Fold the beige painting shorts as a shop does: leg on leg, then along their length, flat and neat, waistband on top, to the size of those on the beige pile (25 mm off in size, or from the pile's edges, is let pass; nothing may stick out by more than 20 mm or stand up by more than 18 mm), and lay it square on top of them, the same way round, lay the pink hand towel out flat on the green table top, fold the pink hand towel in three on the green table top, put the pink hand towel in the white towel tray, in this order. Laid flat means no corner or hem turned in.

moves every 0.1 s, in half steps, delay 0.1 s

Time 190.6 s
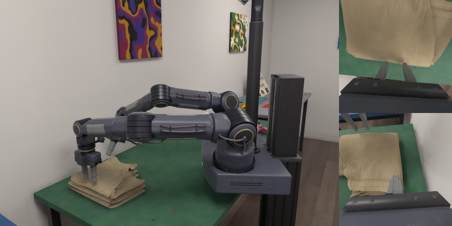C514 R418633566466579449417500555000e489553546 L413634501501600500585499447040e476562456

R504520498 L500520500
R502520499 L502520499
R501520502e496522502 L504518498
R503520501 L503518501
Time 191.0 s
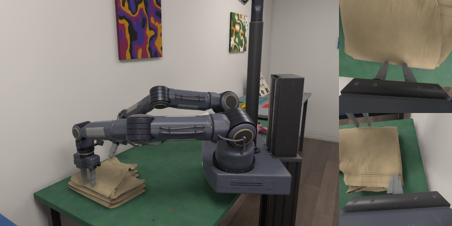C514 R419638568467579449416500555000e488555548 L412638502501600500585499447040e475564458

R502520499 L503518501
R500518500 L502518499
R502512499 L502512499
hold
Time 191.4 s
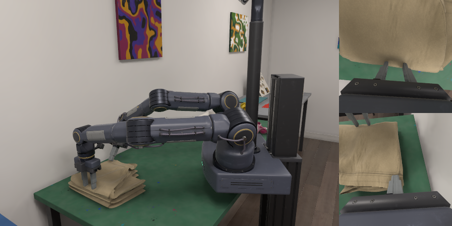C514 R419642568467579449416500555000e488559548 L412642502500600500585500447040e475567458

hold
L504504498
R503506501 L504506498
R503508501 L502508499
R502508499 L502508499
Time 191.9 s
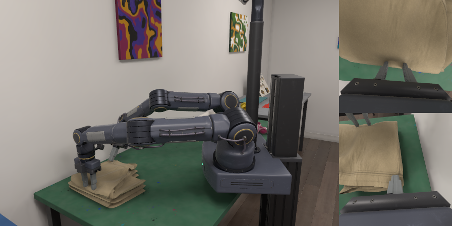C514 R419642568466579449416500555000e487559548 L412643502500600500585500447040e475567458

R502510499 L504510498
hold
L502510499
hold
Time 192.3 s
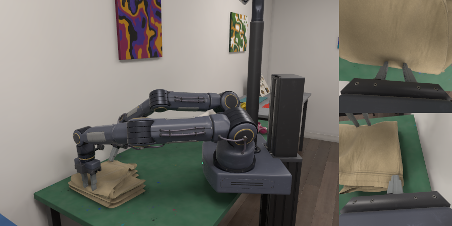C514 R419642568466579449416500555000e487559548 L412643502500600500585500447040e475567459

R503510501 L504510498
L504512498
hold
R502512499
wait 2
L506496498
L507482495
